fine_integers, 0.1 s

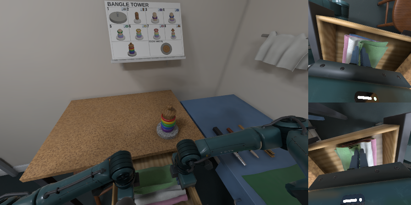R 299 -165 760, 0 0 -100, -100 0 0, 4. L 301 42 758, 0 2 -100, 100 0 0, 7. Base. Head -12 35. Camera 115 -18 1304, 80 -17 -57, -21 -98 0
29920,-16543,76026,22197,-22217,40,410,30086,4210,75761,-22097,-22100,-166,736,0,0,0,-2081,6092

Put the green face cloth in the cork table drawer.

28947,-16540,74923,22181,-22219,23,0,29096,4194,74607,-22085,-22099,-160,683,2,10,1,-2078,6111
